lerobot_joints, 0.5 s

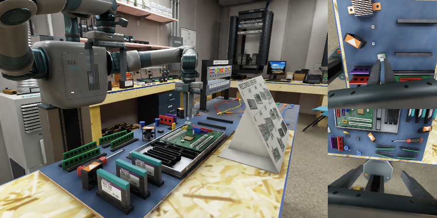R joints 109 19 -72 127 -61 97 -67, 361 -28 255, 0 0 -100, 0 -100 0, 128. L joints 107 62 -110 123 93 -82 -18, 494 332 59, 1 0 -100, 98 21 1, 12. Torso joints 634. Camera 993 -475 325, -61 75 -24, 78 63 0
{"right_j1.pos": 109.2, "right_j2.pos": 18.6, "right_j3.pos": -72.1, "right_j4.pos": 126.6, "right_j5.pos": -60.9, "right_j6.pos": 97.4, "right_j7.pos": -67.2, "right_grip.pos": 100, "left_j1.pos": 107.1, "left_j2.pos": 61.7, "left_j3.pos": -109.9, "left_j4.pos": 123.3, "left_j5.pos": 93.4, "left_j6.pos": -81.5, "left_j7.pos": -17.8, "left_grip.pos": 9, "t1.pos": 634.4}

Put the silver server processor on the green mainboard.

{"right_j1.pos": 109.3, "right_j2.pos": 18.6, "right_j3.pos": -72.0, "right_j4.pos": 126.6, "right_j5.pos": -60.8, "right_j6.pos": 97.4, "right_j7.pos": -67.2, "right_grip.pos": 100, "left_j1.pos": 106.9, "left_j2.pos": 61.6, "left_j3.pos": -110.3, "left_j4.pos": 123.2, "left_j5.pos": 93.4, "left_j6.pos": -81.3, "left_j7.pos": -17.0, "left_grip.pos": 9, "t1.pos": 633.7}
